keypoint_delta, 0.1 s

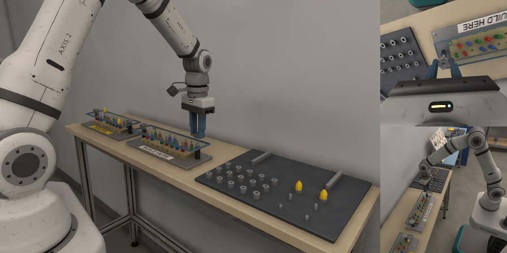R 20 272 814, 0 100 0, -60 0 80, 29. Base. Camera 373, 0 29 96, 100 1 0

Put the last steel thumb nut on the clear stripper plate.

R500505501483500522517501476 B500500500
